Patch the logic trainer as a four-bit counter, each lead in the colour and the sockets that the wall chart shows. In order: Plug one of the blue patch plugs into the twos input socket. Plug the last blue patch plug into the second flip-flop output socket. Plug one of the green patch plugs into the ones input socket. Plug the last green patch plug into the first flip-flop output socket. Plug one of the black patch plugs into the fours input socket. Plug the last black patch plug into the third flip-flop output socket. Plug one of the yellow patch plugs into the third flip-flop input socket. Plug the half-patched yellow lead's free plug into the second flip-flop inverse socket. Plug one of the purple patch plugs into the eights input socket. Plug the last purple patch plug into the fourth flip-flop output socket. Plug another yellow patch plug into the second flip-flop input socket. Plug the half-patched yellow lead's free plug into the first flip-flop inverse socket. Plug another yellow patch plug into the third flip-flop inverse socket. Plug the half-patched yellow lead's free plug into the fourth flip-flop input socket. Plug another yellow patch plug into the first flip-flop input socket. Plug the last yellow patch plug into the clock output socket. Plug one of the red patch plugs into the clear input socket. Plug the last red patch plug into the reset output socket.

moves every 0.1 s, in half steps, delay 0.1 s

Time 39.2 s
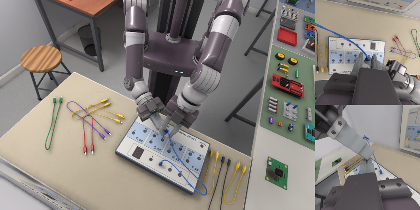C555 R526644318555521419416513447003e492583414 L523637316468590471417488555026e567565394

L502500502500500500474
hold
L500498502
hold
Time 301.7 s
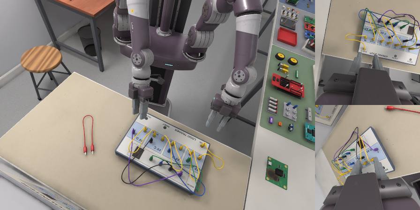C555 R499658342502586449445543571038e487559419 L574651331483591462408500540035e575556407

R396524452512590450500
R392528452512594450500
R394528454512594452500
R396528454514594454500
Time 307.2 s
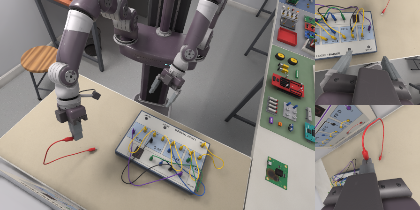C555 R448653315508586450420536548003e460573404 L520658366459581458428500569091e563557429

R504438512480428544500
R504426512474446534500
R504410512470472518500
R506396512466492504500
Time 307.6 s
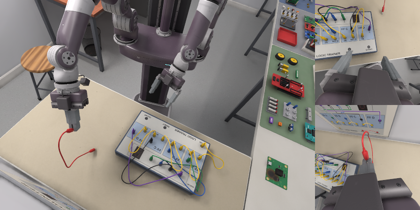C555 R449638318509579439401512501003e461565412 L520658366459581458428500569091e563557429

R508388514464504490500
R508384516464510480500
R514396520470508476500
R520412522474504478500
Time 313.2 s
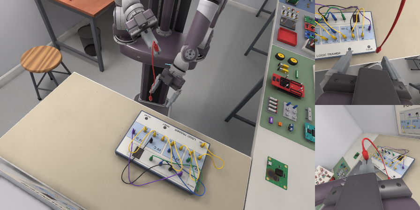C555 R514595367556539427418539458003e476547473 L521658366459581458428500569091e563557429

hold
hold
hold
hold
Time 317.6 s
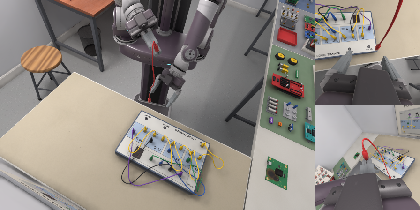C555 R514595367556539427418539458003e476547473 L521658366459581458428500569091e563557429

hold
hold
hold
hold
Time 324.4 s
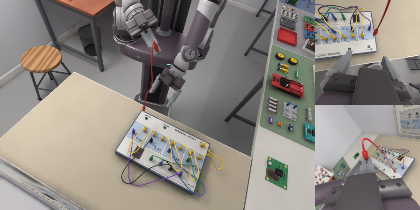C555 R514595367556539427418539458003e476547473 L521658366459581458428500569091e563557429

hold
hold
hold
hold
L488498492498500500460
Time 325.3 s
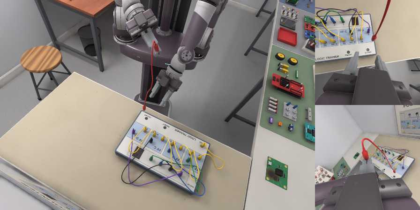C555 R514595367556539427418539458003e476547473 L516658363459581458428500569051e560558425

Re500506500 L454500468
L462500470
L470498474
L476496476
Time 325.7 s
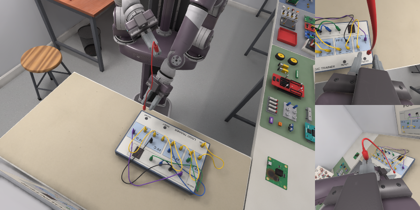C555 R514595366556539427418539458003e476547473 L506659356459581458429501570034e554559418

L482498480
L490498490
hold
hold
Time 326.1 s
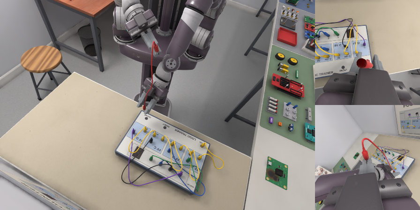C555 R514595366556539427418539458003e476547473 L502659352459581458429501570034e551560414

hold
L500498500
hold
L500498500500500500466
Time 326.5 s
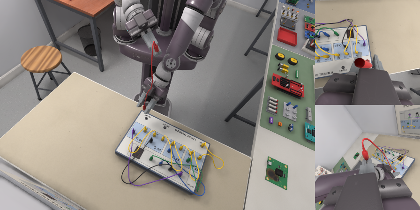C555 R514595367556539427418539458003e476547472 L502659352459581458429501570034e551560414

hold
hold
hold
R500506500 L504506504
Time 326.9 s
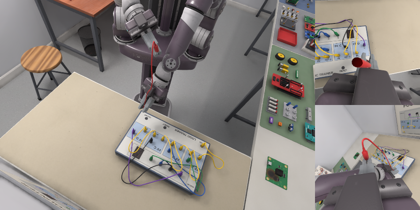C555 R514595366556539427418539458003e476547472 L502659351459581458429501570013e551560414

R498518498 L512520510
R496536494 L518534514500502500500
R496554492 L522544518502502500500
R494570488e504498446 L520548516
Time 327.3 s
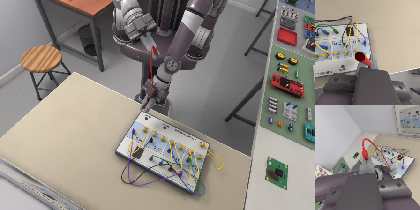C555 R513599366556539427418539458003e476547470 L504663353459581458429501571013e552564415

R490584484e504498428 L514544510
R490584484 L506538504
R492574486 L502534502
R494558490 L500524502
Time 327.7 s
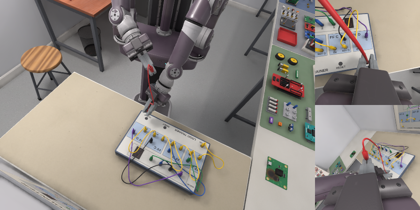C555 R511616362556539427418539458003e477548456 L507673355459581459429500571013e553572415

R496540494 L500510504
R498522498
R500508502
hold
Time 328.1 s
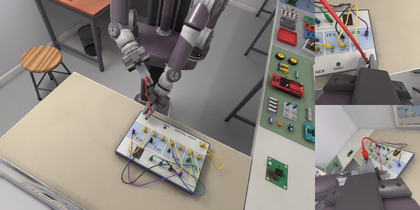C555 R510625360556539427418539458003e477550446 L507676355459581459429500571013e553575415

R500498502
hold
L500502500
L498510500
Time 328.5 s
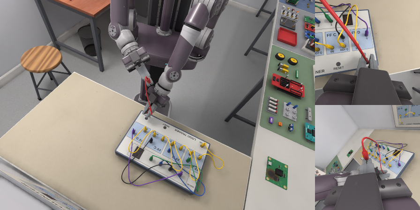C555 R510626360556539427418539458003e477550446 L507676355459581459429500571013e553575415

L496514500
L494510496
L494506494
L494506494
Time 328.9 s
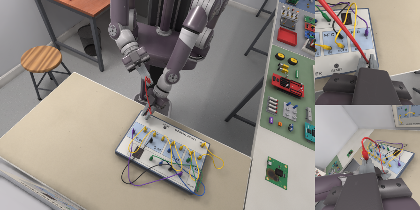C555 R510626360556539427418539458003e477550446 L506679354459581459429500571013e552577415

L498510498
L500514500
L500514502
L502512502500502500500
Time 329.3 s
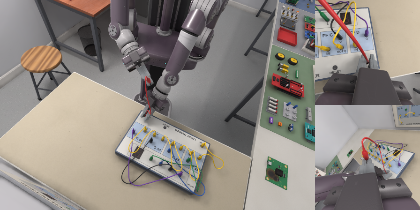C555 R510626360556539427418539458003e477550446 L505681354459581458429500571013e552579414

hold
hold
hold
L504514504
L506518506
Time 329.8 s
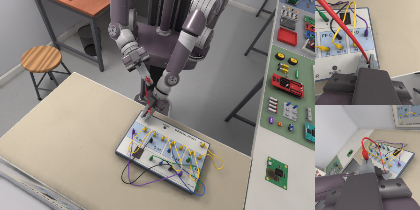C555 R510626360556539427418539458003e477550446 L505681354458581459430500571012e552580414

L506520506
L506520506
hold
hold
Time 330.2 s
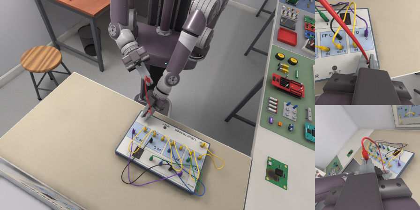C555 R510626360556539427418539458003e477550446 L505681354457580458430500571012e553581415

L506520506
hold
hold
hold
hold
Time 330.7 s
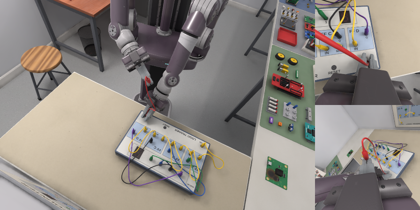C555 R510626360556539427418539458003e477550446 L506683354458580458430500571011e552581414

hold
hold
L500518500
L496526496
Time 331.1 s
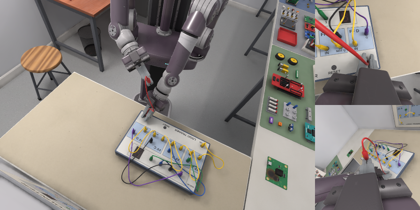C555 R510626360556539427418539458003e477550446 L506683354458581458430500571011e552581414

L496520496
L496522494
hold
hold
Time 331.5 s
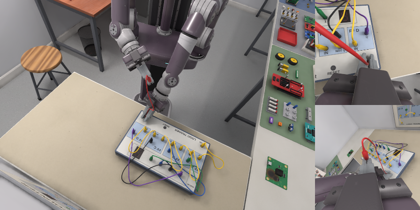C555 R511625361556539427418539458003e477550446 L506684354458581458430500571011e552583413

hold
hold
L498510498
L500500500
L500498502
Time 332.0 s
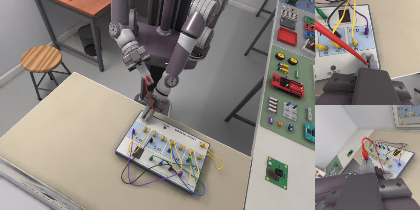C555 R511626361556539427418539458003e477550446 L506684354458581458430500571011e552582413

hold
hold
hold
hold
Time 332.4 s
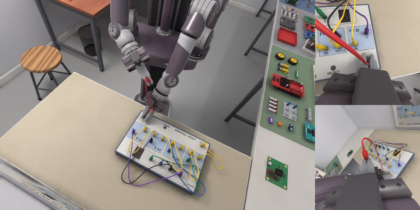C555 R510626360556539427418539458003e477550446 L506684354458581459430500571011e552582414

hold
hold
L500498502500500500515
hold
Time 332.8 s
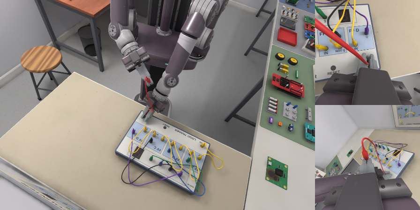C555 R510626360556539427418539458003e477550446 L506684354458581459430500571011e552582414

hold
hold
hold
L502498502
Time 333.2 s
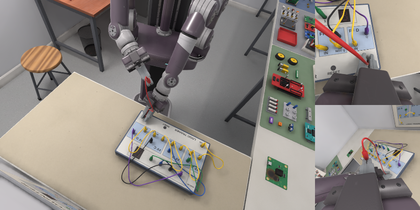C555 R510626360556539427418539458003e477550446 L506684354459581459430500571011e552582413

L502496502
L508486508
L516474516
L522462520
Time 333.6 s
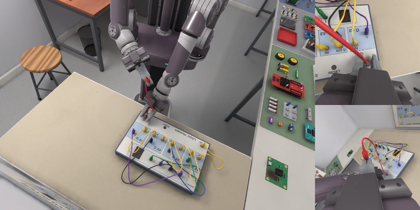C555 R510626360556539427418539458003e477550446 L506683354459581459430500571026e552580414

Re500502500 L526456520e516452516
Re500502500 L534456512502498500500e514448504
L544458502504496500500
L560456486506492498500
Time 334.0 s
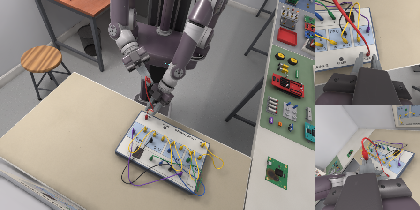C555 R510626360556539427418539458003e477550446 L512673358459581459429500571026e556571418

R500500500500500502500 L576454470508490496500
R500510490500498504500 L586450462508490496500
R502522476498498508500 L588448460508490496500
R502536460494496512500 L574448462508490496500
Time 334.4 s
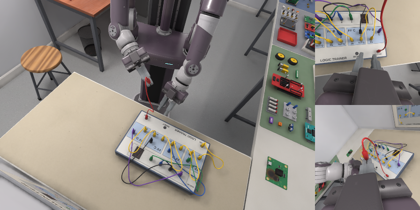C555 R510626360556539427418538458003e477551445 L525665354462583461426498567026e561559414

R502548448492496516500 L552448468508490496500
R500556436490496520500 L518444474506490496500
R500558426490494522500 L484442478504490496500
R498548428492496518500 L448440484504492496500
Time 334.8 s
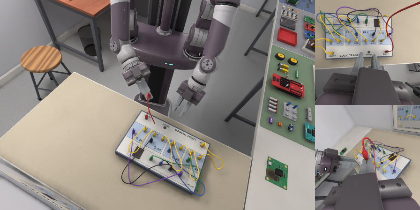C555 R511637347553542427415526453003e478557430 L539652346467587463421496561026e565551414

R498534436492498514500e506532436 L426440492504494498500e488498510
R498522452494498510500 L422444496504494498500e480502518
R500512468496498506500 L432450498
R500502484 L450462498502496500500
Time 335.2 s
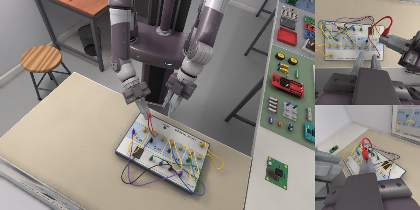C555 R511645334551544426415515450003e479564416 L527641343470589464418496557026e561549418

L464474500
L482488500
hold
R502500502 L500498502
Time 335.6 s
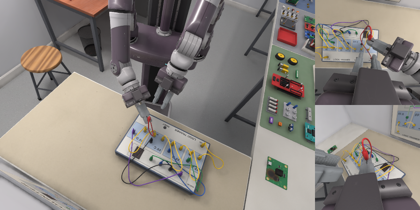C555 R511646330551544426415513449003e479566415 L517634343472589465417496555026e559550419

hold
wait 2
R500498504
hold
hold
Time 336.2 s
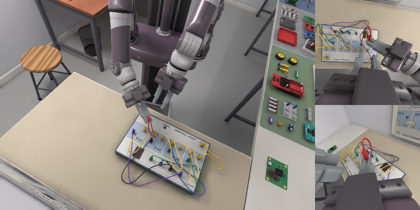C555 R511646331551544426415513449003e479566415 L517634343472589465417495555026e559550419

hold
L492504490
L484508476
R498498502 L478514462502500502500
L474516456
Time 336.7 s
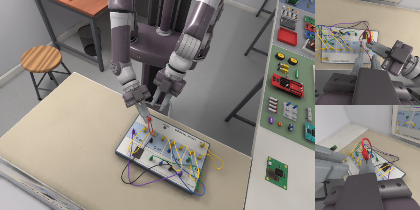C555 R511646331551544426415512449003e479566415 L515635340472589465417495555026e557551416

L476514460
L478510466500502500500
L480504470
L482506478
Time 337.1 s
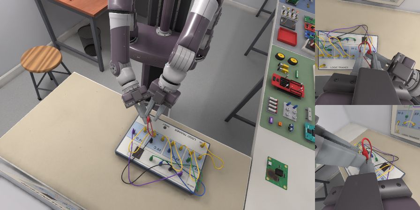C555 R511646330551544426415513449003e479566415 L510638331471590467417494556026e553556407

L490502488
hold
hold
hold
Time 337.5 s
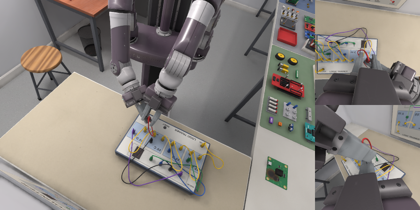C555 R511646331551544426415513449003e479566415 L507639327471590467417494556026e551558404

hold
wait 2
L502498504
hold
hold
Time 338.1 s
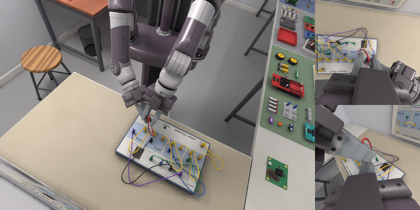C555 R511646331551544426415513449003e479566415 L508639328471589466417494556026e551558404

L500498502
L500498502500500500474
hold
hold
hold
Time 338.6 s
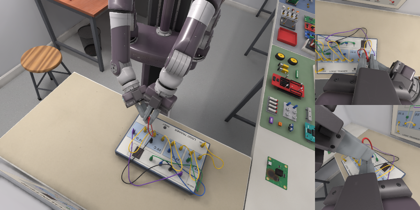C555 R511646331551544426415513449003e479566415 L507639328471590466417494556012e551558404

hold
hold
R500498504500500502532
hold
hold
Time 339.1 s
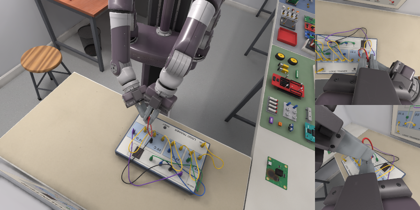C555 R511646331551544426415512449004e479566415 L507639328470590467417493556011e552558404

hold
R494496508504500502500
R486492522510500506500
R472490532516502510500
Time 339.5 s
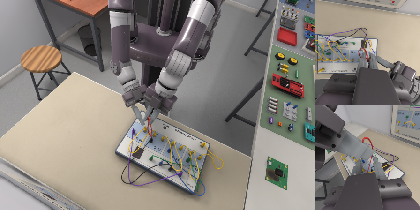C555 R511646331550545426415512449035e479565416 L508639328471590466417494556011e551558404

R456492536520504512500
R436496536524506514500 L506500508
R412502534528510514500 L518506518496498502500
R396504534530514516500 L536514534492498502500
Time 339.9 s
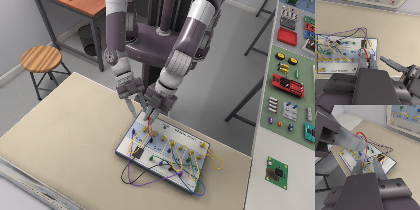C555 R501645338544559433412512453035e476559423 L508639328471589466417494556011e552557404

R386506536530516518500 L552520550490498502500
R386506538528518516500 L564526562490496502500
R392506536524518514500 L568528568488496502500
R398508534520518512500 L568530566488498502500
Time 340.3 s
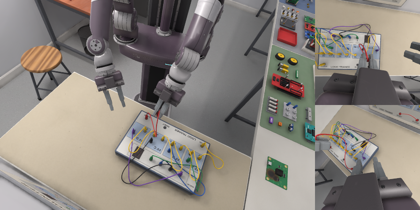C555 R478646345529577443407510465035e470554428 L518643337469586459416496554011e557552412

R400510534518520512500 L568534560490498500500
R398512536516520510500 L562540554490496500500
R392512538514522510500 L544546540492498500500e518536536
R390512538514522510500e484502504 L524554524496500500500e506540508
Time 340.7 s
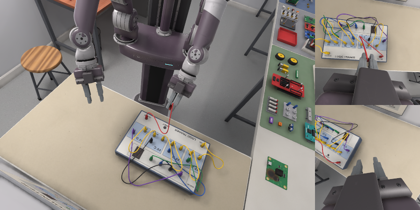C555 R456648352516586451402506480035e465553430 L532650350469581451415499553011e564554425

R400512532512522508500e470502500 L508560506e498542486
R414512528510518508500 L498564496e492542472
R434508524506514506500e488504500 L494558490e490544470
R458506518504510504500e486502498 L490550488e490542476
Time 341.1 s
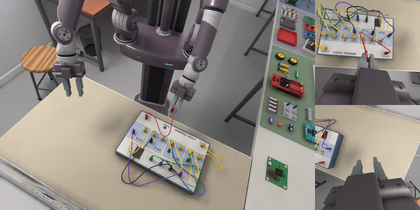C555 R434651359504590457400502495035e458555430 L535663352469580450415500553011e564563423

R480500510 L488540484e490534472
Re498500500 L488534482e488530470
R500500502 L488528480e490526472
L488522480
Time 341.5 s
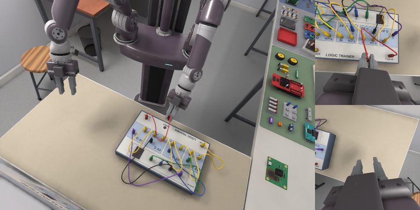C555 R428651361501591458400500499035e456555430 L533672349469580450415500553011e562571416

L492512490
hold
hold
hold
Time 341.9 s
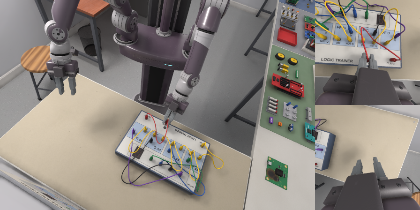C555 R428651361500591458400500499035e457555431 L530676345469580449415500553011e561574413

hold
hold
R502498500
hold
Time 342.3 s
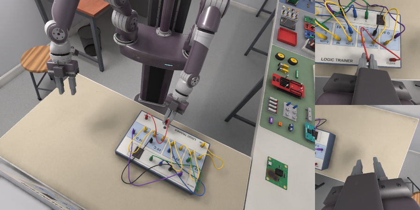C555 R428652361501591458400500499035e457555431 L530676345469580449415500553011e561574413

hold
R502498502
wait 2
L502506500
L502514498
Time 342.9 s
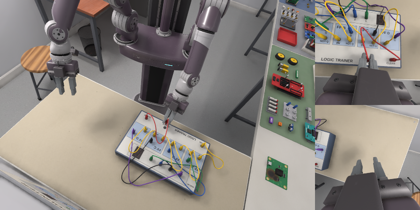C555 R428651361501591458400500499035e457555430 L530676345469580449415500553011e561574413

L500512496
L498508492
L498506492
L498506494
